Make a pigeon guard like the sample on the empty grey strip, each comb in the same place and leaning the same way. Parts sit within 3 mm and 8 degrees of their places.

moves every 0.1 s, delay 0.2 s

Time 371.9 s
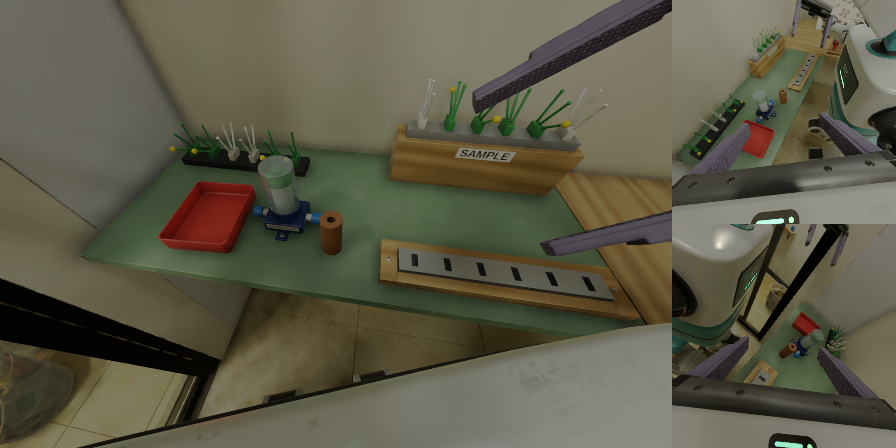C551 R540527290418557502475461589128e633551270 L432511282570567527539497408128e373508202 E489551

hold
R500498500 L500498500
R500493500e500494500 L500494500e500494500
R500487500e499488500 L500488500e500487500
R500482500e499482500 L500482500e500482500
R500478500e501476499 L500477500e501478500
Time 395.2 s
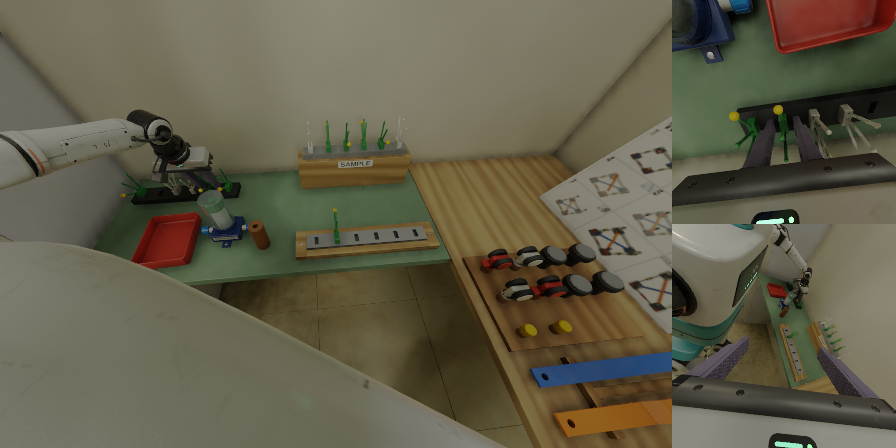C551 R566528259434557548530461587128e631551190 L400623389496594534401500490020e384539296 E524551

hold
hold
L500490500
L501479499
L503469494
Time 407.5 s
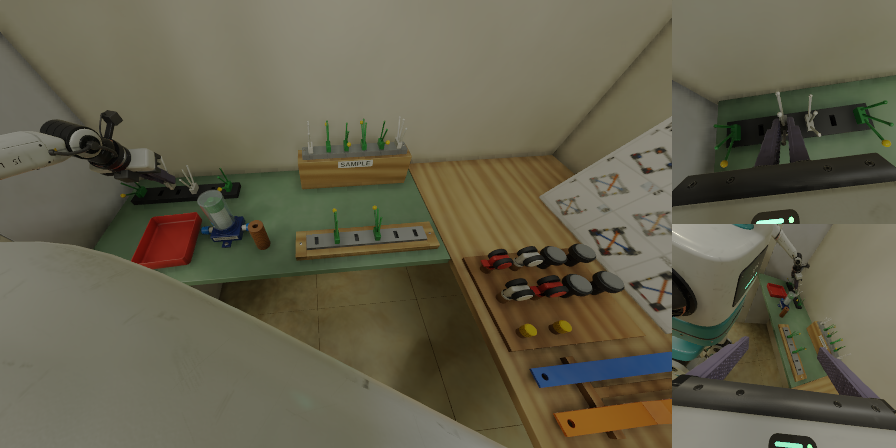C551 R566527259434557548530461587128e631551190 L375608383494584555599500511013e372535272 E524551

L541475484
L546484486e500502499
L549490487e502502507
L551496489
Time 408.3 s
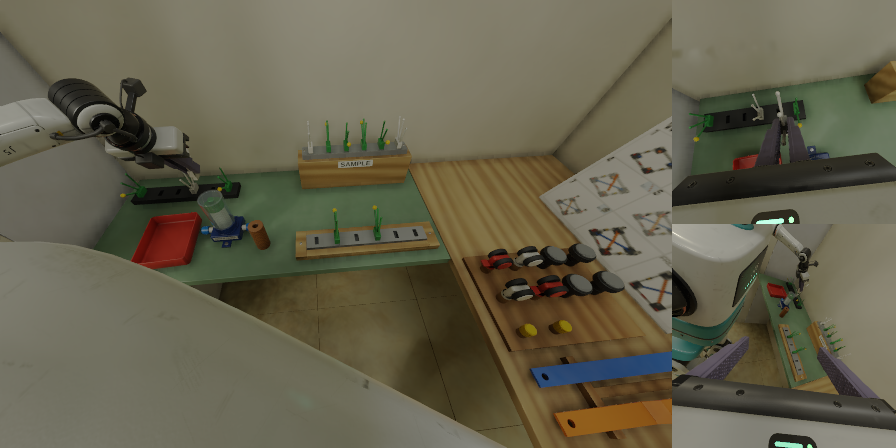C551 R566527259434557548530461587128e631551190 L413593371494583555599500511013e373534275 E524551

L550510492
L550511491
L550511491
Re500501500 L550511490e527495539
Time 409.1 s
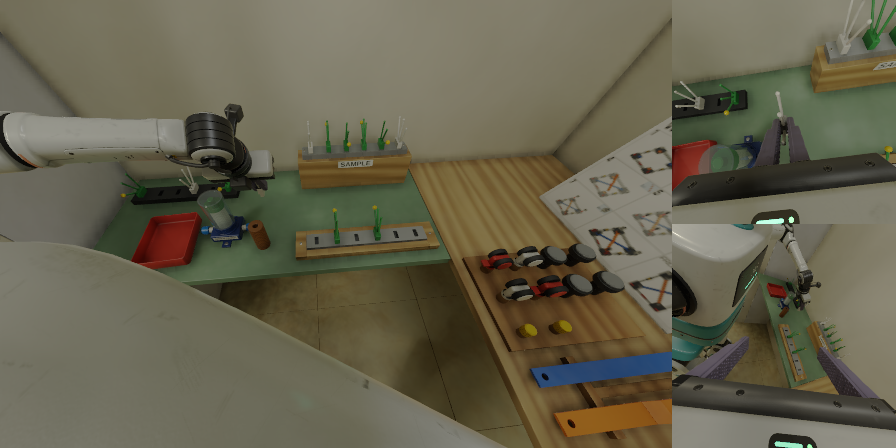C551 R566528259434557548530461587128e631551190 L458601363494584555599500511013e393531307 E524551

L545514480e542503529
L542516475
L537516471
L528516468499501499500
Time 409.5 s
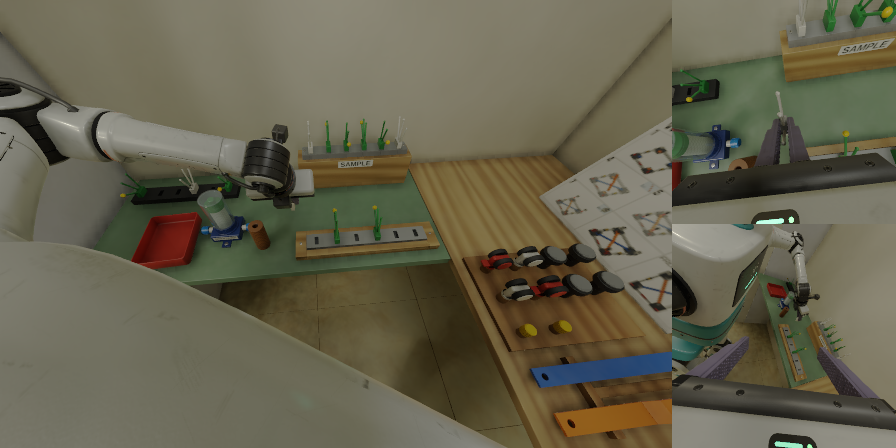C551 R566528259434557548530461587128e631551190 L476607356494584555599500511013e407533318 E524551

L519514469
L510511475
L504507483e513503503
L501503492e507501501
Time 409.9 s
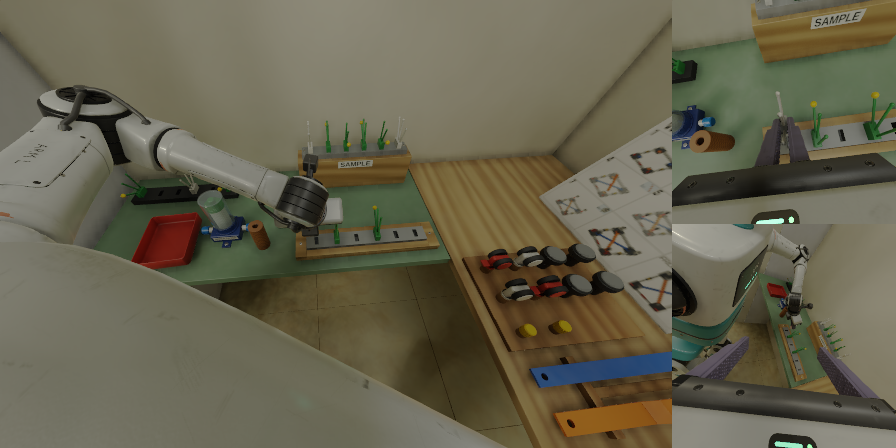C551 R566528259434557548530461587128e631551190 L489614343495584554599499510013e422538325 E524551

L500501498e503499500
Le500499500
L500500500500500500500
hold
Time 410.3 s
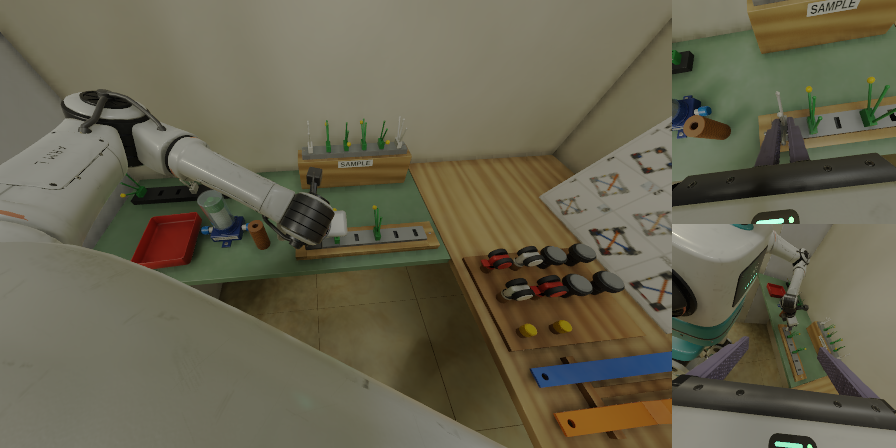C551 R566527259434557548530461587128e631551190 L490616338495584554599499510013e425539326 E524551

L500499500
hold
hold
L500501499
L500503498
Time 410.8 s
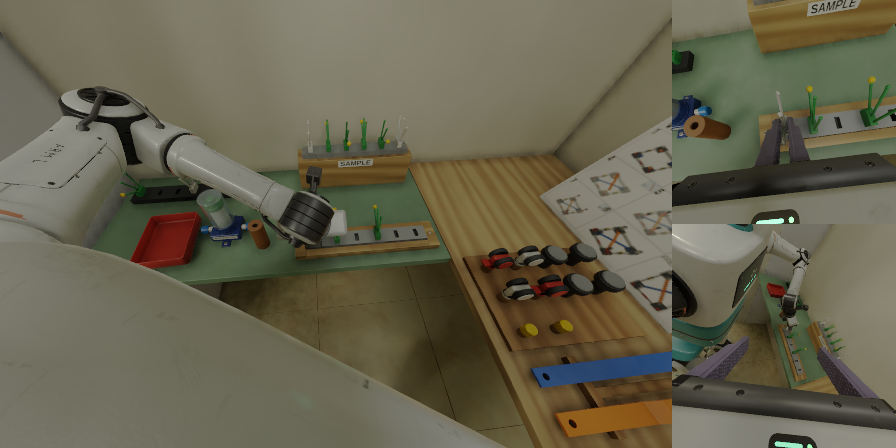C551 R566527259434557548530461587128e631550189 L490615338495584554599500510013e425538326 E524551

L500505498
L500505499
L500505499
L500505500
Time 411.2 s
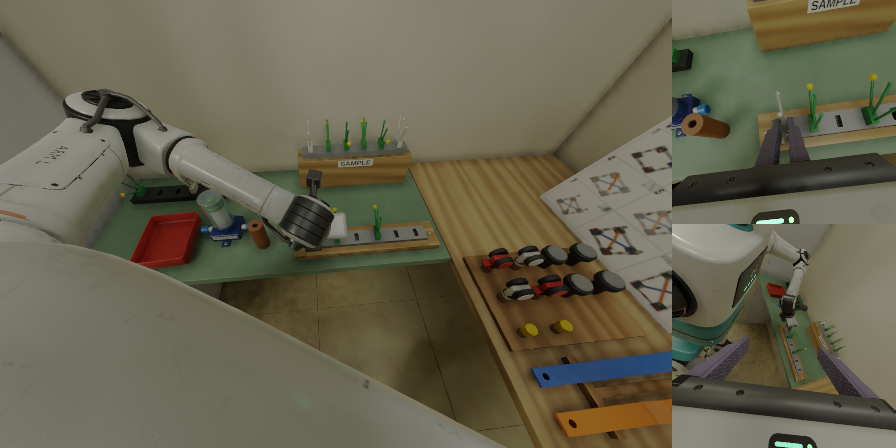C551 R566527259434557548530461587128e631550189 L490616338495584554599500510013e425539326 E524551

L500505500
L499505500
L499505500
L500505501
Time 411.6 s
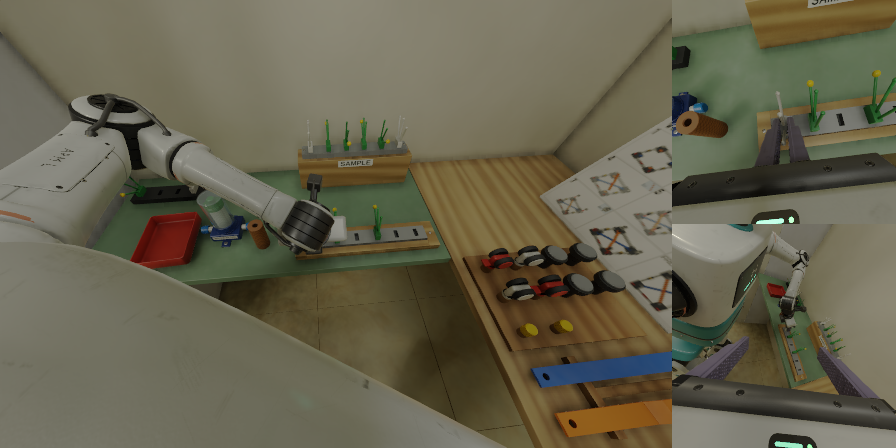C551 R566527259434557548530461587128e631550189 L490619337495584554599499510013e425541325 E524551

L500504500500500501521
hold
L500501500500500500500
hold
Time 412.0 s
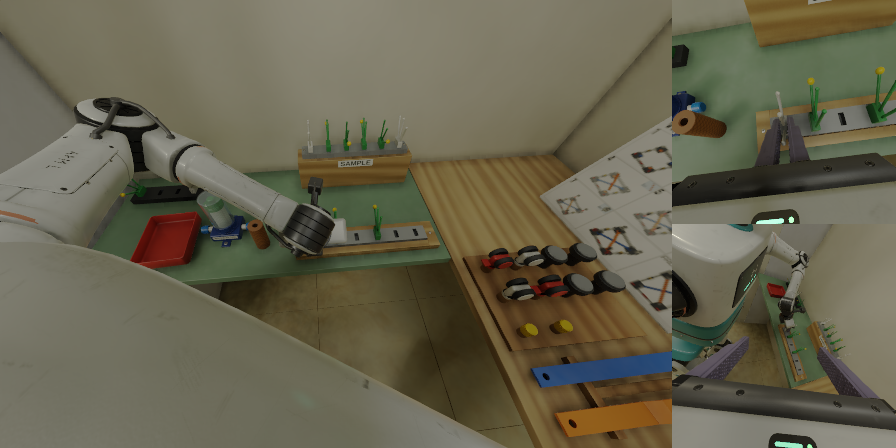C551 R566527259434557548530461587128e631550189 L490620338494584554599500510013e426542326 E524551

hold
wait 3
L499487509
L498473518
L497464523
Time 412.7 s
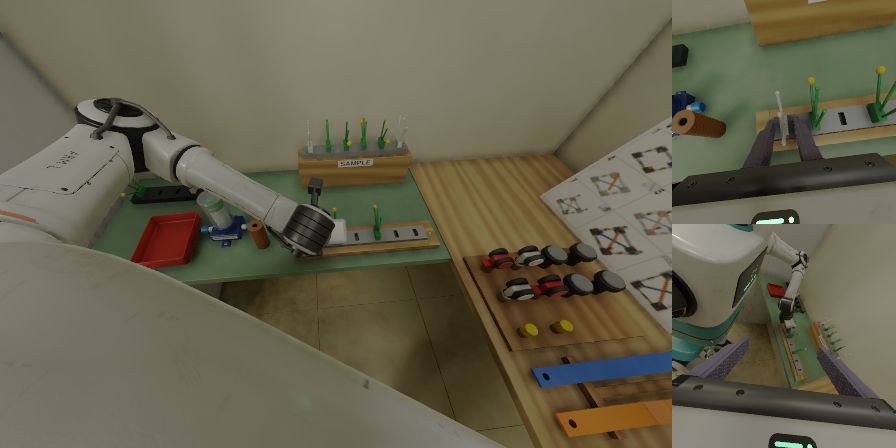C551 R566527259434557548530461587128e631550189 L490620337494584554599500510034e426542326 E524551

L496460527e485476496
L488460527e480475492
L479464525
L467473521
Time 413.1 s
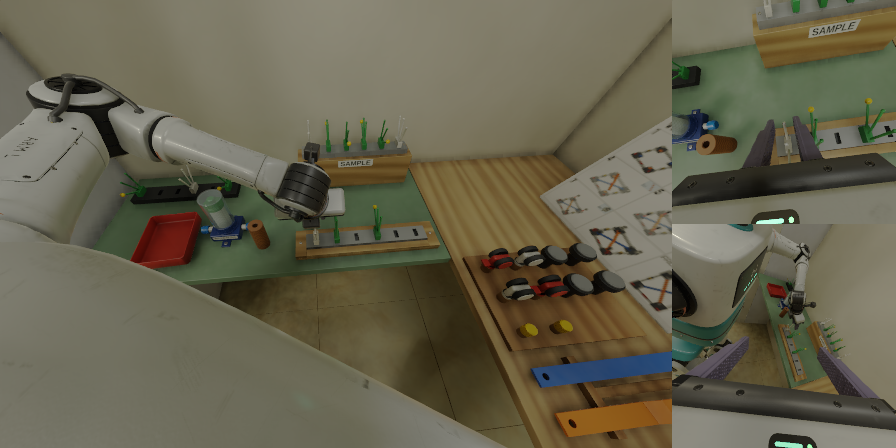C551 R566527259434557548530461587128e631551190 L488604349495584554599500510034e417531323 E524551

L458480518
L453486514
L451490511
L450494509
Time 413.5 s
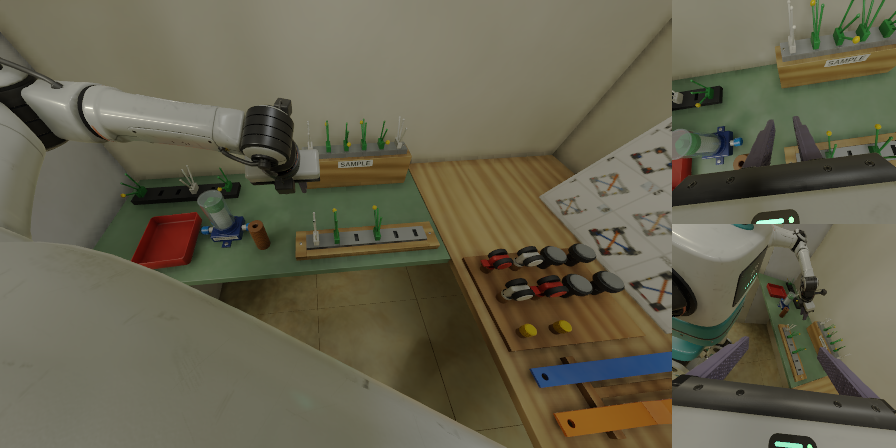C551 R566527259434557548530461587128e631551190 L472593358495584554599500510034e398528312 E524551

L449496508
L449497507
L449498506
L449499505
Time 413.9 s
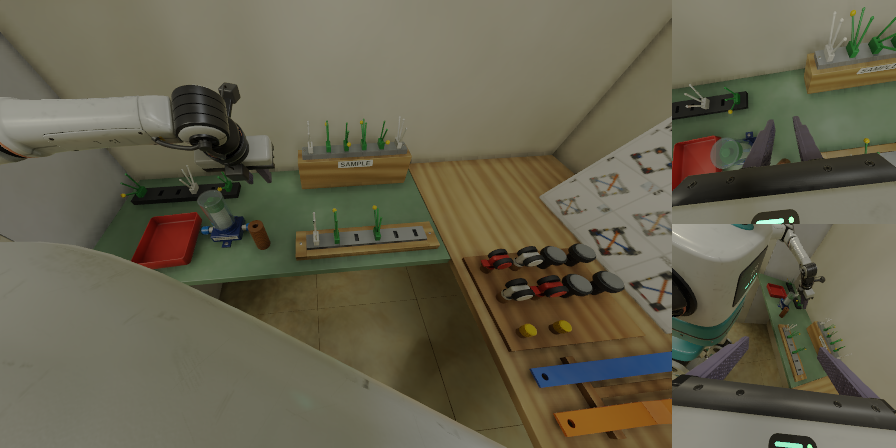C551 R566527259434557548530461587128e631551190 L449590361495584554600500510034e382531294 E524551

L449500505
L448501505e486508461
L448502504e489510464
L449502504e492509468
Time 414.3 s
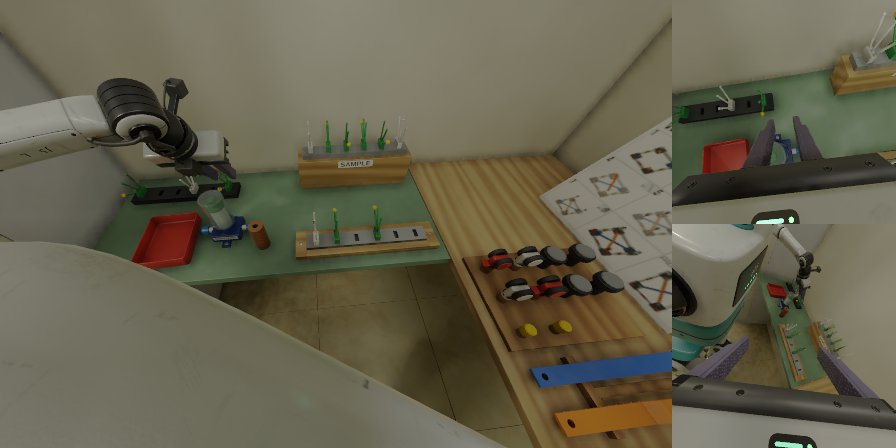C551 R566527259434557548530461587128e631551190 L426590364495584554600500510034e373534275 E524551

L449502503
L449502503
L449503504
L449503504e498505482
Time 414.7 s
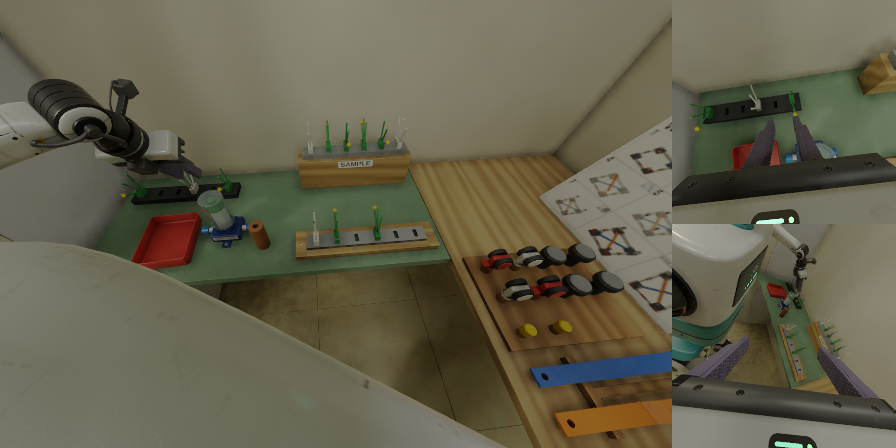C551 R566528259434557548530461587128e631551190 L403591365495584554599500510034e370537262 E524551

L448503503500499501500e499505487
L449504503e500504492
L449504504
L449505504
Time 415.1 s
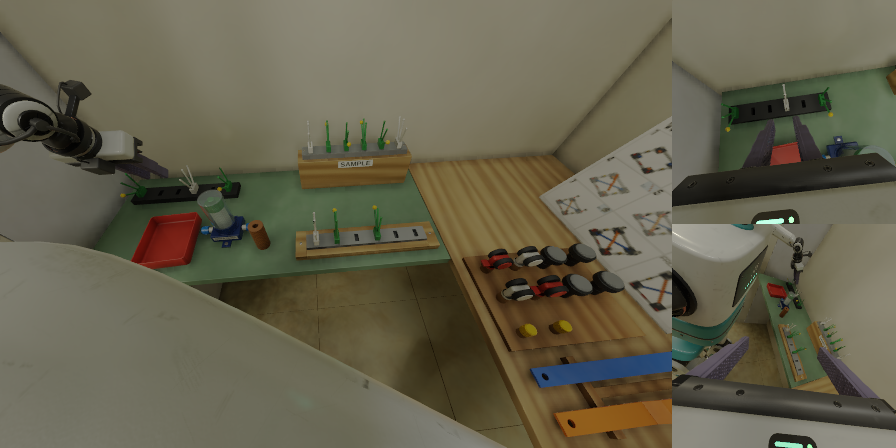C551 R566527259434557548530461587128e631551190 L380592366494584554599500511034e369539256 E524551

L450506503
L454507503e500502505
L460509503e501505506
L471510503
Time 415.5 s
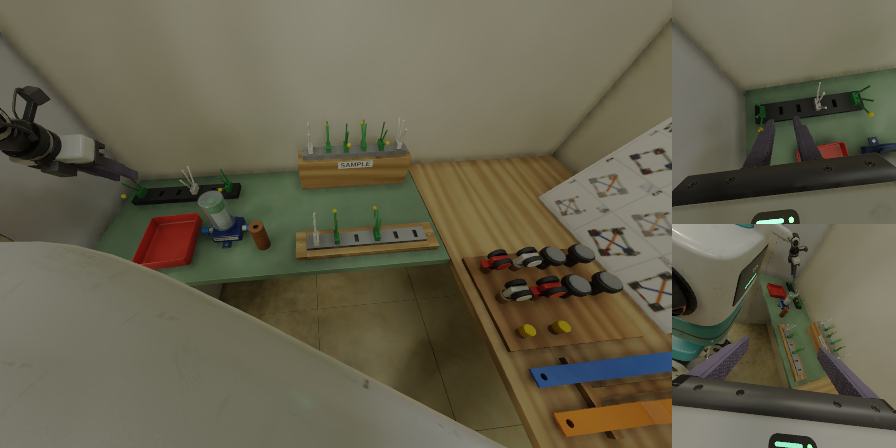C551 R566528259434557548530461587128e631552190 L358595368494584554599500511034e369539257 E524551

L483510502
L492507500
hold
hold
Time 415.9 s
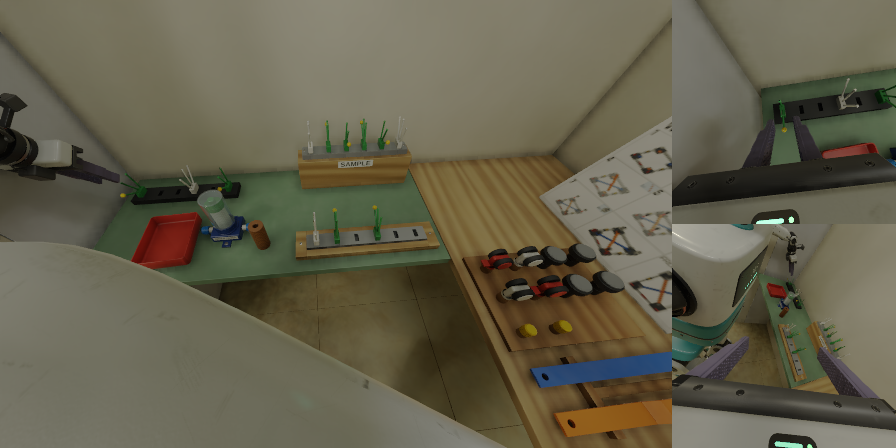C551 R566527259434557548530461587128e631551190 L347599368494584554599500511034e370540259 E524551

hold
hold
L499513507
L498526516
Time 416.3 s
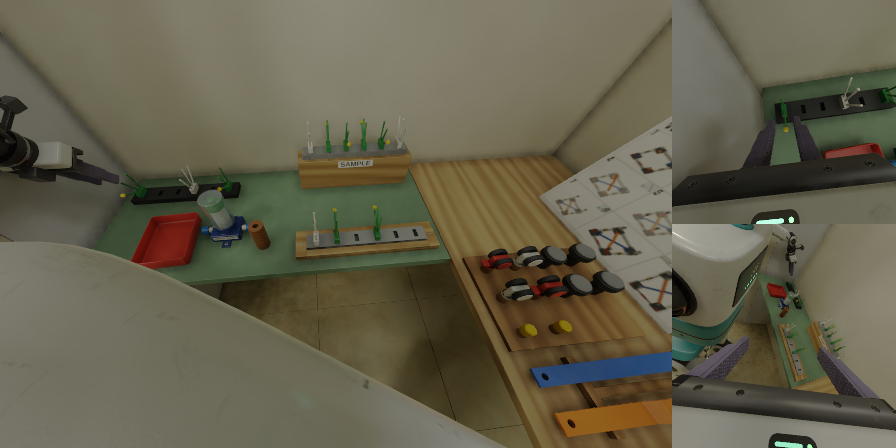C551 R566527259434557548530461587128e631551190 L347599368494584554599500511034e370540259 E524551

L499534522
L499537523
L498533521
L497527518
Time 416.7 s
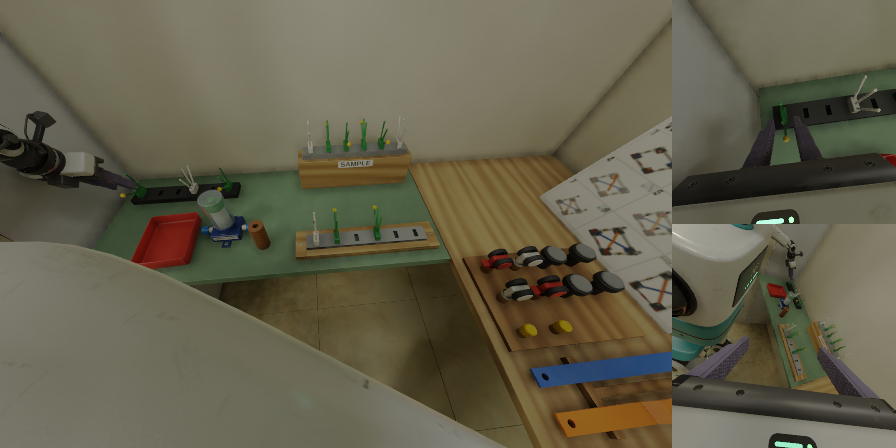C551 R566527259434557548530461587128e631551190 L346613377494584554599500511034e372538271 E524551

L498520513
L499513509
L499506504
hold
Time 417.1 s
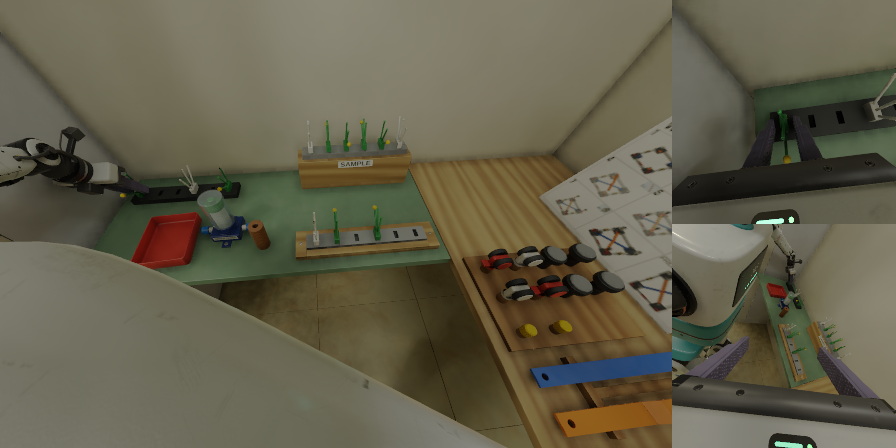C551 R566527259434557548530461587128e631551190 L345622383494584554599500511034e376536283 E524551

hold
L500500500500500500466
hold
hold
hold
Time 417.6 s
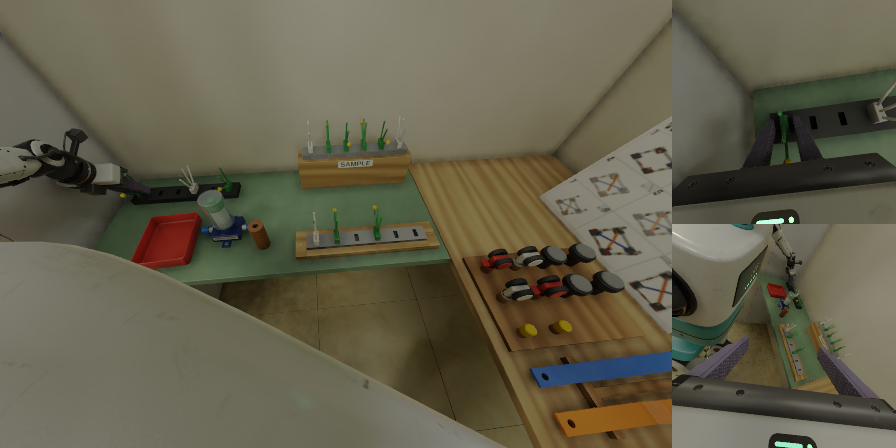C551 R566527259434557548530461587128e631551190 L345623383494584554599500511034e376536283 E524551

hold
hold
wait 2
L500491500
L503481499
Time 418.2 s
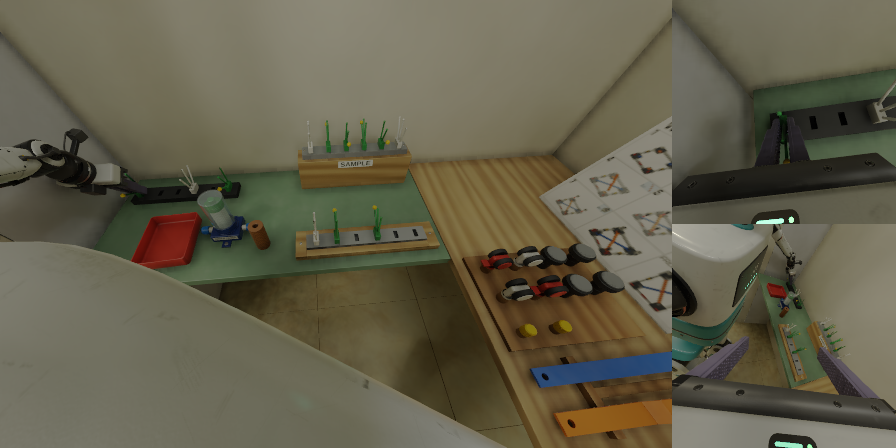C551 R566527259434557548530461587128e631551190 L345623383494584554599500511013e376536283 E524551

L512477490500500499500e489501474
L522477482
L533478481
L543481486
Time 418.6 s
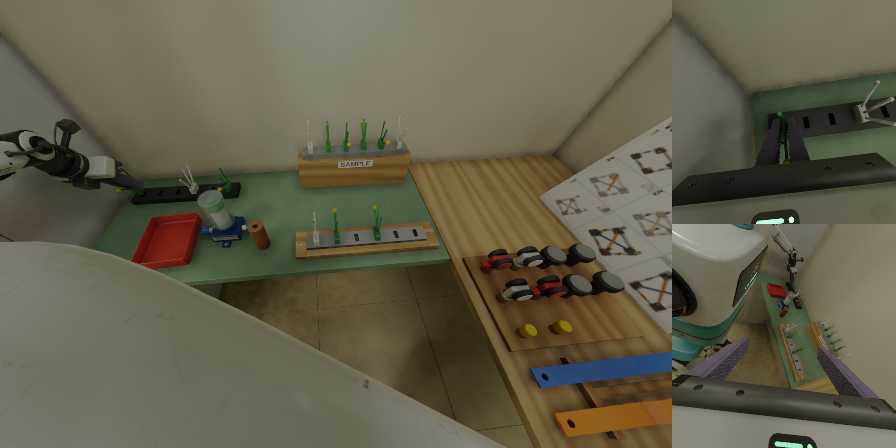C551 R566528259434557548530461587128e631551190 L350614379494584554599500511013e372536273 E524551

L548484489
L550487490
L551489491e499501494
L552490493e500502500
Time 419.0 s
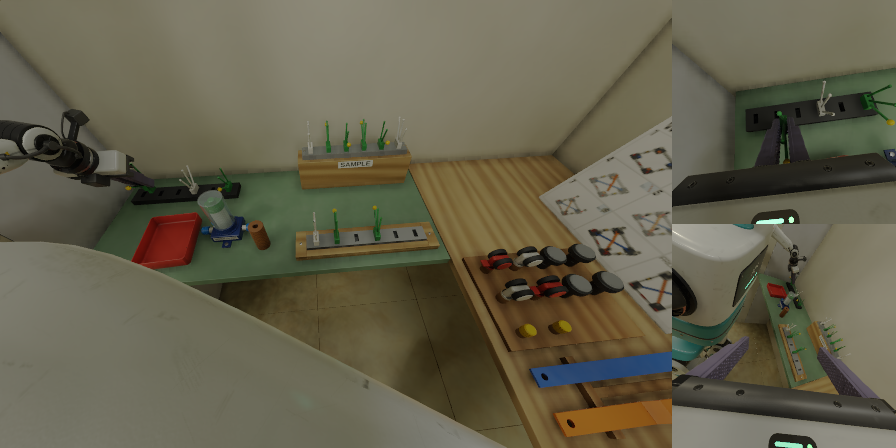C551 R566528259434557548530461587128e631551190 L368607374494584555599500511013e370536264 E524551

L552490494e501501505
L551491494
L551491495
L551492495
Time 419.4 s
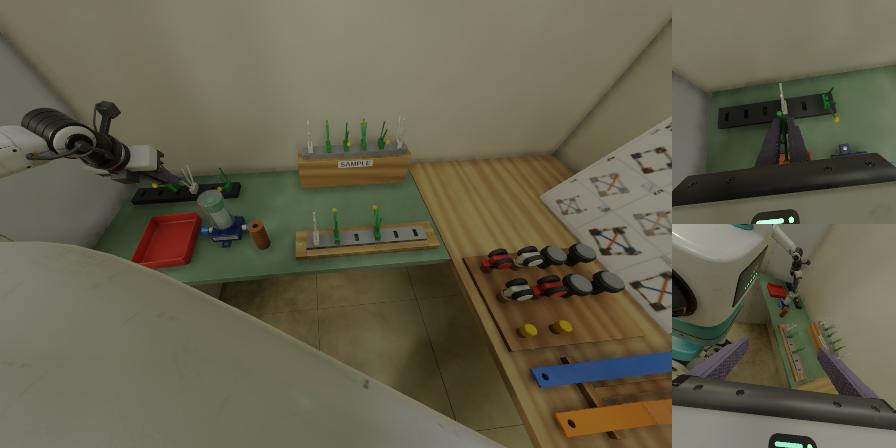C551 R566527259434557548530461587128e631551190 L393601371494584555599500511013e370535265 E524551

L552493495
L552492496
L551492496
L551493496
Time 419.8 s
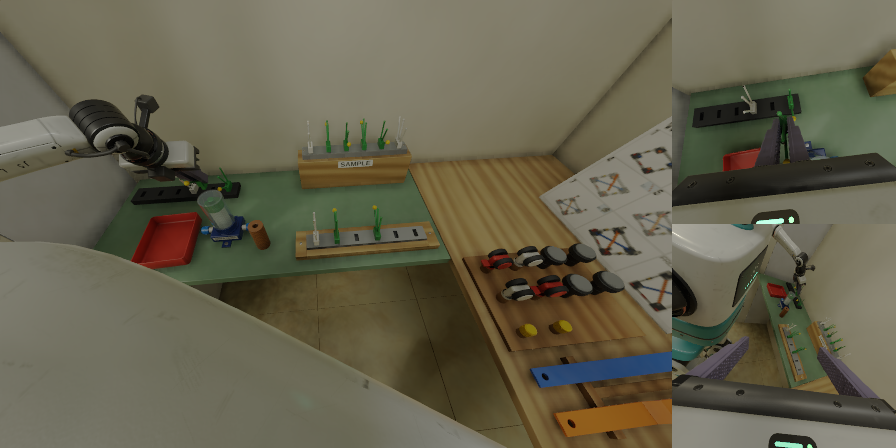C551 R566527259434557548530461587128e631551190 L416597369494584554599500511013e373534275 E524551

L551493496
L552493496
L552494495e525494540
Re500501502 L552494495e529491540
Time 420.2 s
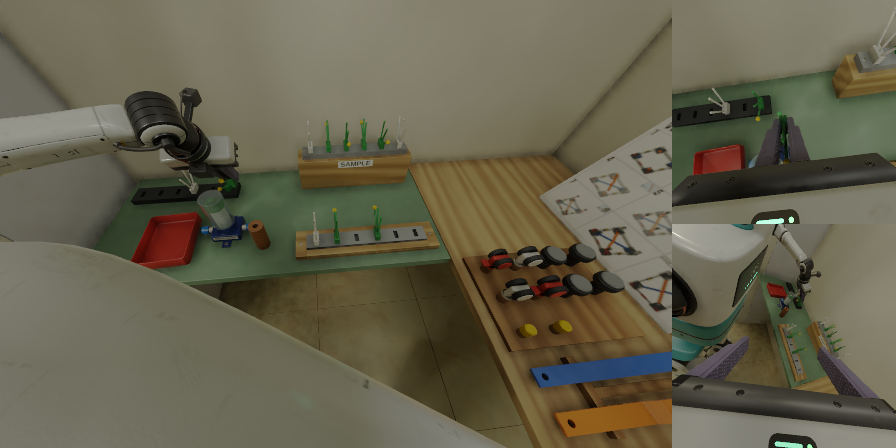C551 R566527259434557548530461587128e631551190 L439594367494584554599500511013e380532291 E524551

L551495495
L551496494
L552498492
L551499492
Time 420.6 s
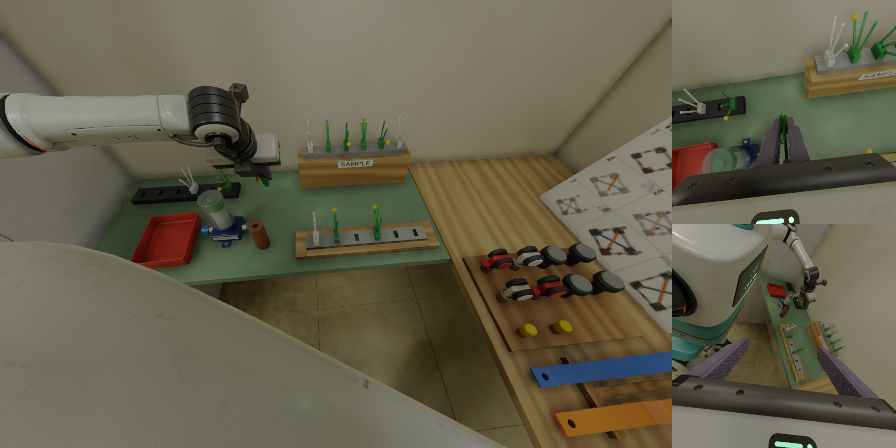C551 R566527259434557548530461587128e631551190 L462592365494584554599500511013e394529308 E524551

L551501491500501500500e547496529
L551503490e548494525
L550506488
L549508486e551499517
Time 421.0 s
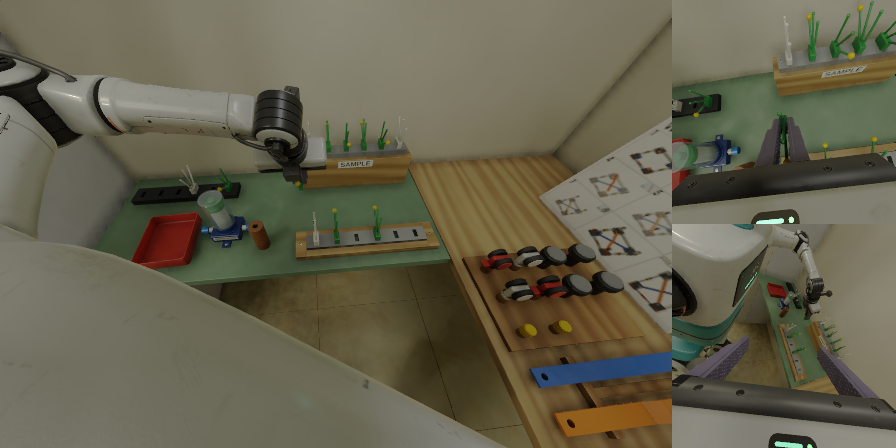C551 R566528259434557548530461587128e631551190 L485593361494584554599500510013e415527322 E524551

L547512483e550501513
L544518480e549506509
L538525477
L531529475
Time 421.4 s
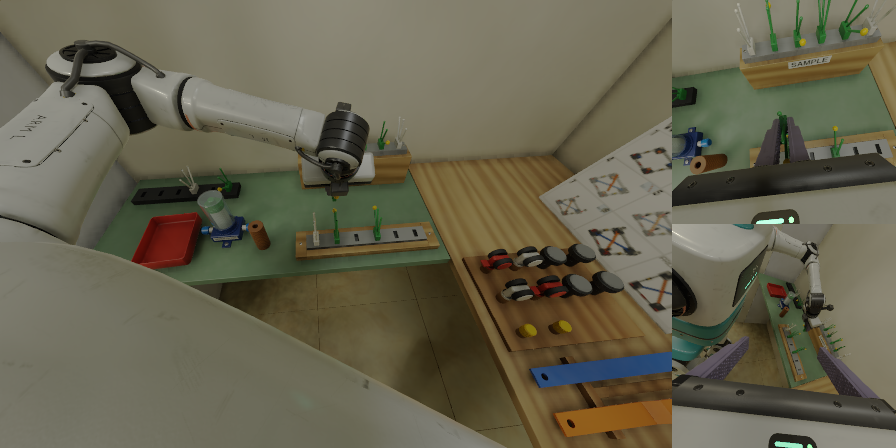C551 R566528259434557548530461587128e631551190 L506598354494584554599500511013e437528328 E524551

L520531475
L512529478
L506523484
L502516489
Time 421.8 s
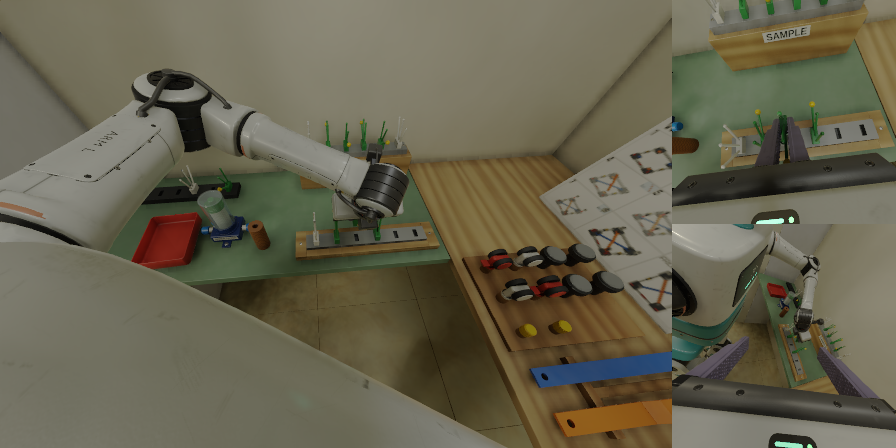C551 R566528259434557548530461587128e631551190 L516611343494584554599500510013e451536329 E524551

L500508494
L500502498
L500500500
hold
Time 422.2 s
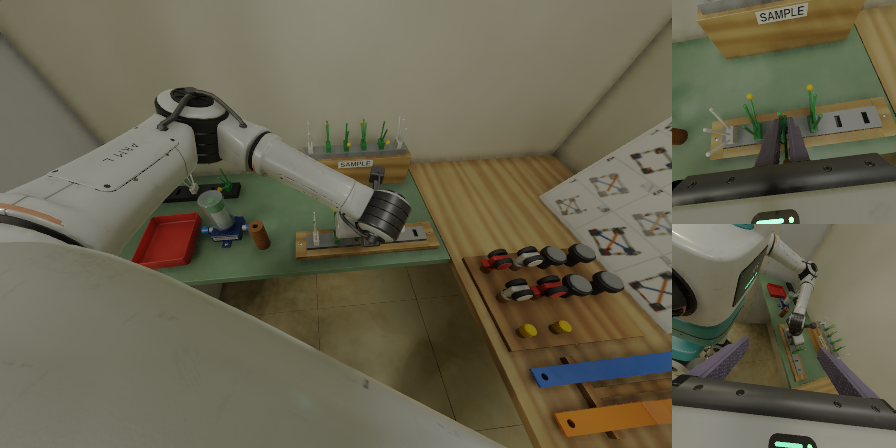C551 R566528259434557548530461587128e631552190 L517616340495584554599500510013e453539328 E524551

hold
L500501500
L500503500
L500505499
L500505499
L500505500
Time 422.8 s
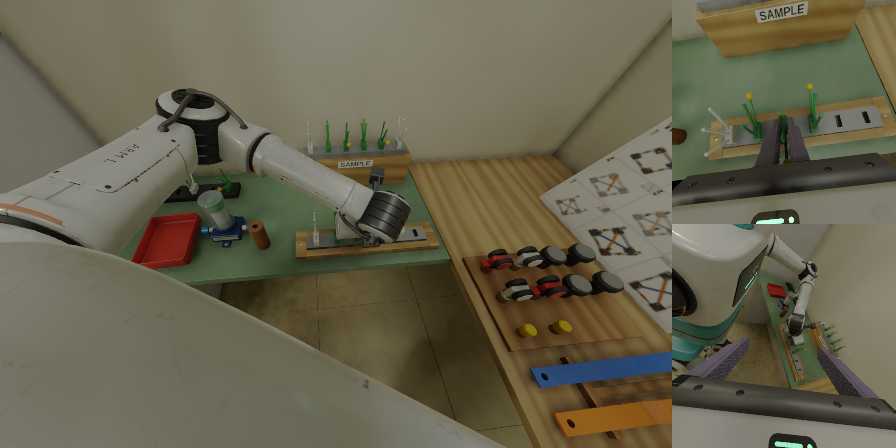C551 R566528259434557548530461587128e631552190 L517617340495584554599500510013e453540328 E524551

L500505500
L500505500
L500505500
L500505500
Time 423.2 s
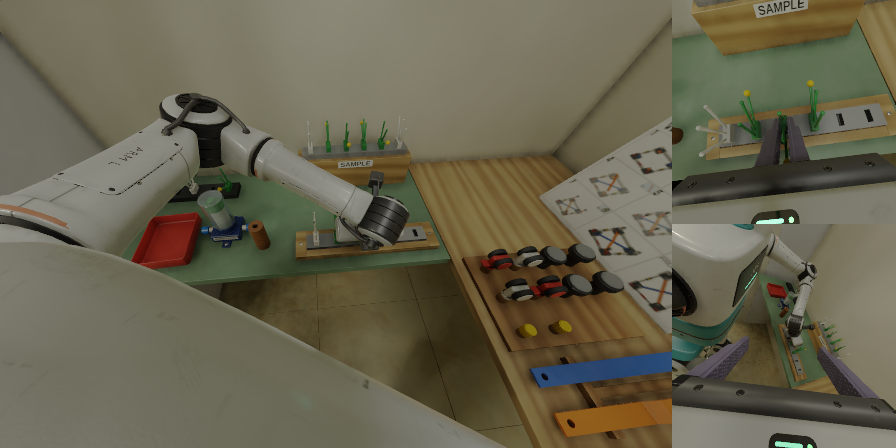C551 R566528259434557548530461587128e631552190 L517619340495584554599500510013e453541328 E524551

L500505500e502499500
L500504500500500500521
hold
hold
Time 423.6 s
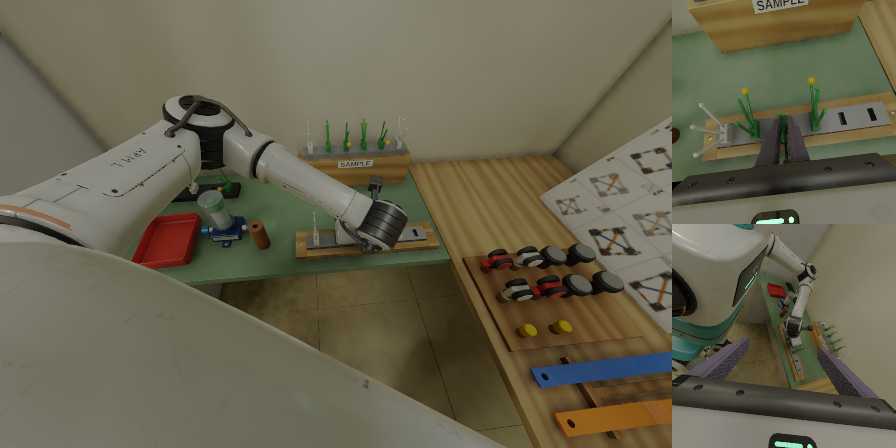C551 R566528259434557548530461587128e631551190 L517621340495584555599500510013e454541328 E524551

hold
hold
hold
hold
hold
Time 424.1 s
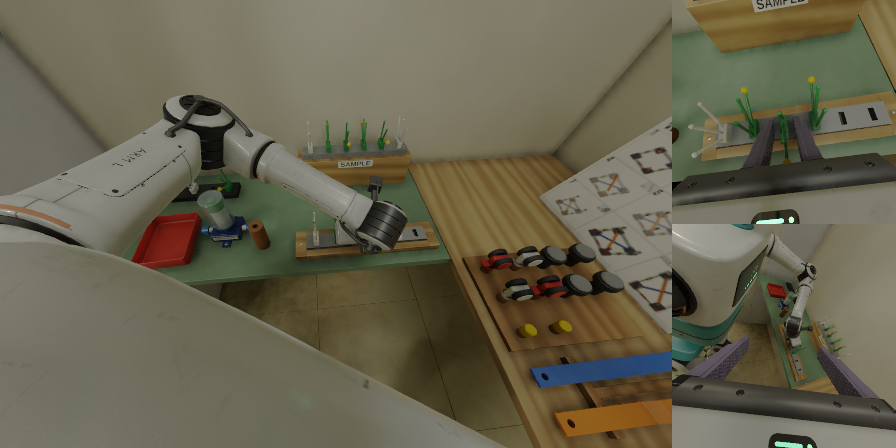C551 R566528259434557548530461587128e631551190 L517621340495584554599500510034e454542328 E524551

L499488511
L498475522
L496467529
L493465532
L482468531
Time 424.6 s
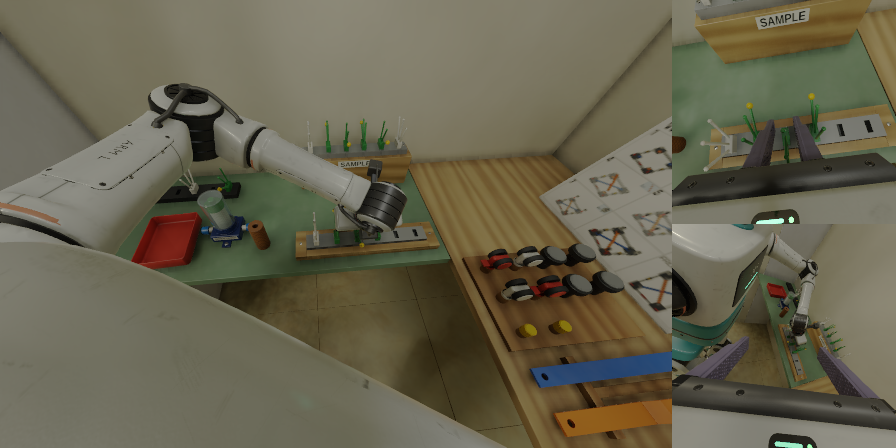C551 R566528259434557548530461587128e631551190 L516612348495584554599500510034e449536329 E524551

L470474528
L460482523e457486495
L454488519
L452492516
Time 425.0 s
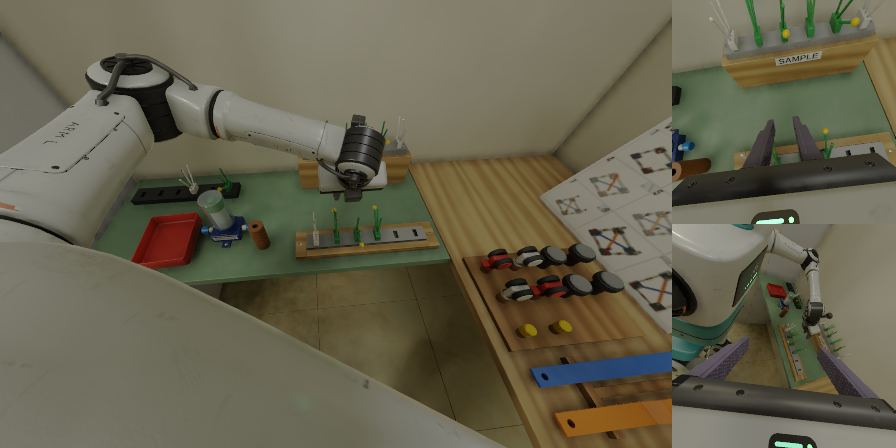C551 R566527259434557548530461587128e631551190 L504600361495584554600500510034e434528328 E524551

L450495513
L449498511
L449499510e454499477
L449501509
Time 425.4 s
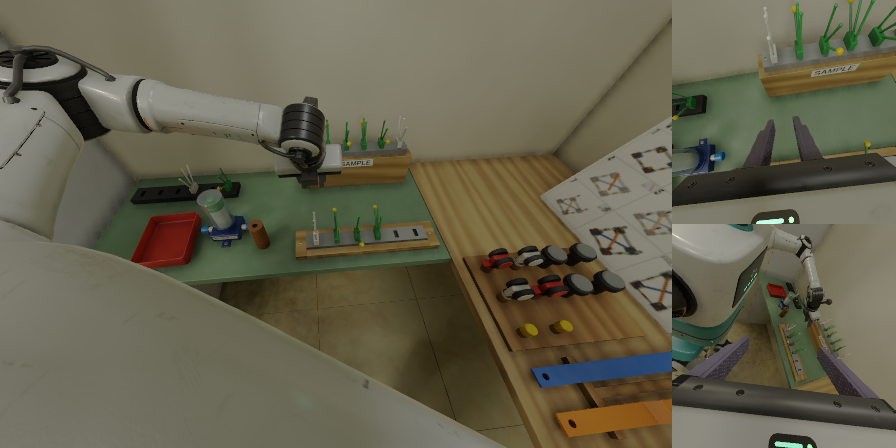C551 R566527259434557548530461587128e631551190 L482597367495584554600500510034e412528320 E524551

L449501508
L449502507
L449502507
L449502507
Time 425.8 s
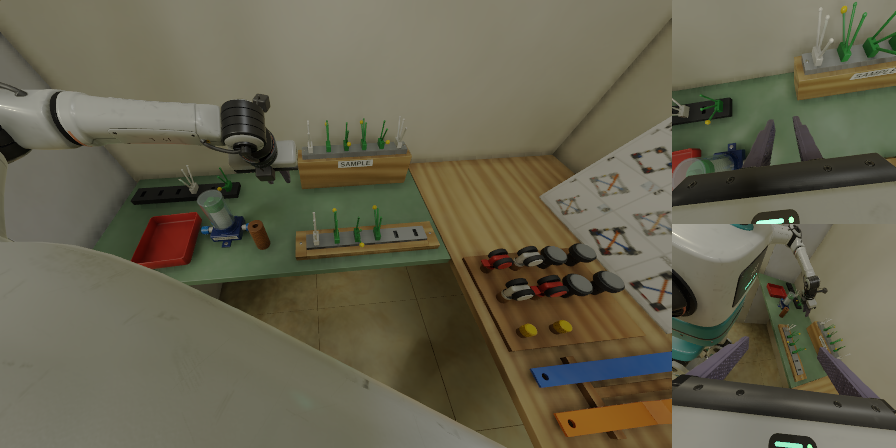C551 R566527259434557548530461587128e631551190 L459598370495584554600500510034e393530307 E524551

L449502507500499500500
L449502508
L450502508
L454501507
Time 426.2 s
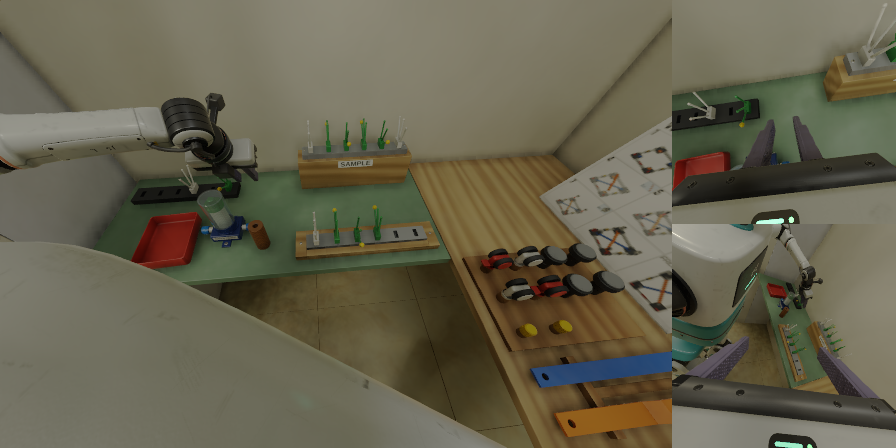C551 R566527259434557548530461587128e631551190 L439599373495584554599499510034e383532295 E524551

L459501505
L468501504
L478501503
L489500502
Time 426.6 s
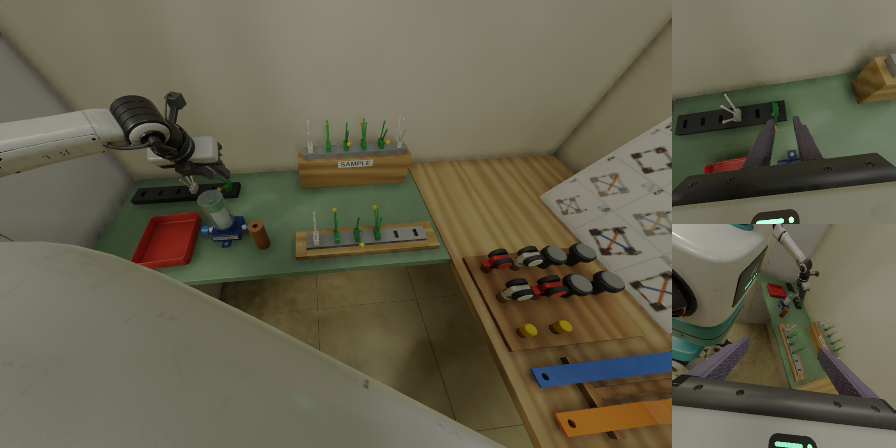C551 R566527259434557548530461587128e631551190 L418600375495584554599499510034e375533281 E524551

hold
hold
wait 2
L500512508
L499525516
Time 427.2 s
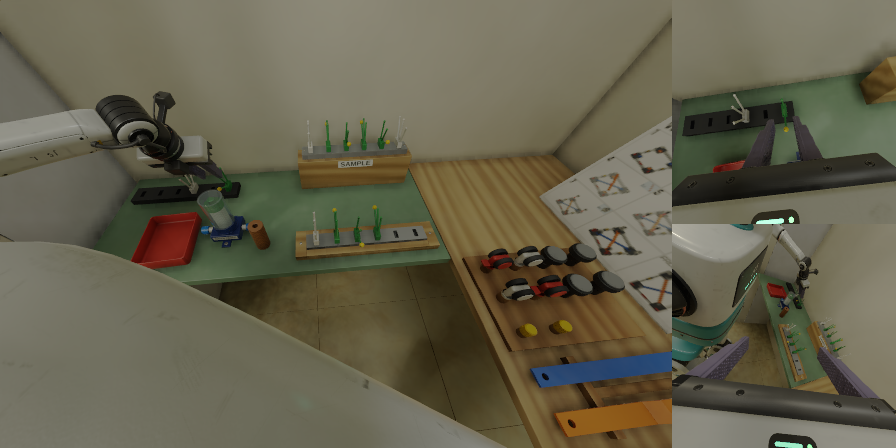C551 R566527259434557548530461587128e631551190 L415600376494584554599500511034e374533279 E524551

L498533521
L497535523
L498532521
L498527517e512501521
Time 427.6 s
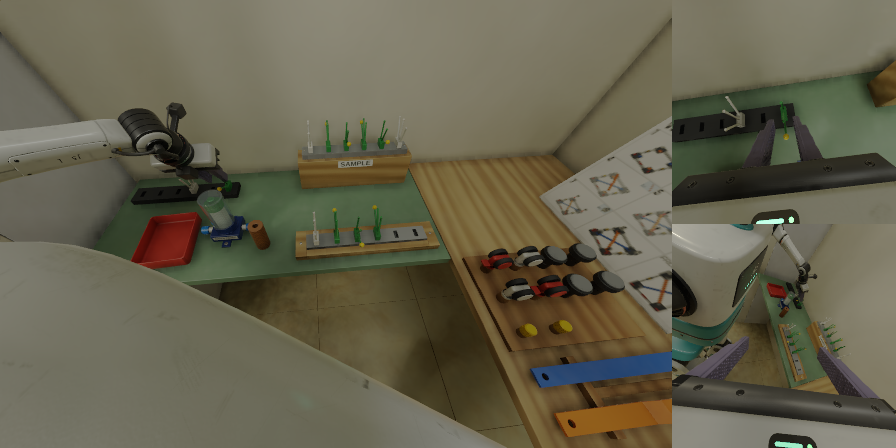C551 R566527259434557548530461587128e631551190 L414611383494584554599500511034e378534288 E524551

L499519513e509500516
L499513509e507500511
L499506504
hold
